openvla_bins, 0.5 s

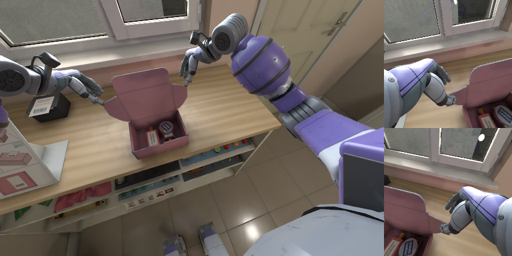R -27 -190 519, -40 62 67, -26 -78 57, 41, tips 15 16 125, 21 74 126, 4 71 126, -13 73 122. L -311 -106 459, 38 40 83, 42 73 -54, 40, tips 15 -18 124, 21 -73 125, 4 -73 125, -12 -74 122. Base. Head -18 54. Camera 1389, 0 -59 -81

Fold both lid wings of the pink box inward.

113 144 143 127 129 129 55 128 135 128 128 121 128 128 120 128 128 122 128 142 136 148 128 127 127 62 128 123 128 128 134 128 128 134 128 128 134 128 128 128 128 128 128
